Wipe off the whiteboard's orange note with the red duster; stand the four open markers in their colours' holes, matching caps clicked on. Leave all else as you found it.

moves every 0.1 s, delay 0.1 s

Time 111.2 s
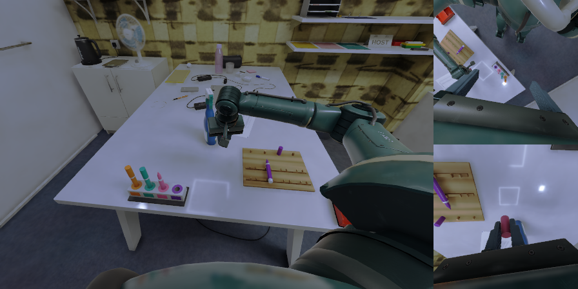C541 R503599371495594534401500484018e578553335 L477487292500600501414501450110e437468238 E470541

R457491471500491501500e469500511
R457491470500491500500
R457491470499491500500
R457491471499492500500
R456491472500492500500
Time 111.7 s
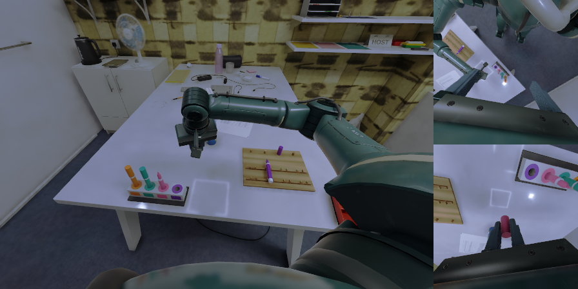C541 R477593354489594532406500467018e559554340 L477487292500600501414501450110e437468238 E470541

R456493473500493500500
R454495476500495501500e455497501
R455498480500497501500
R464508486
R476517492
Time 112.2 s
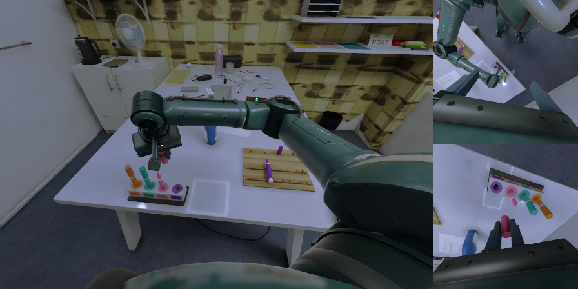C541 R456593343486594531408500460018e537554339 L477487292500600501414501450110e438468238 E470541

R489514497
hold
R500500499
hold
R500500500
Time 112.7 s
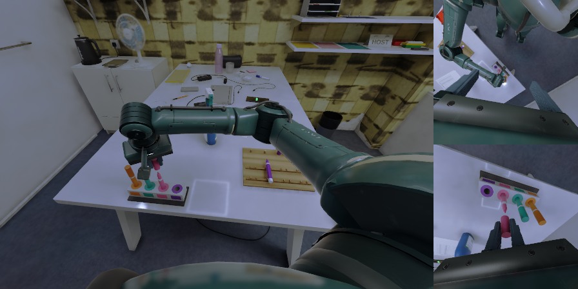C541 R453596342486594531408499460018e534556338 L477487292500600501414501450110e438468238 E470541

hold
R500505499
R499513497
R499519497
R499522499
R500522500
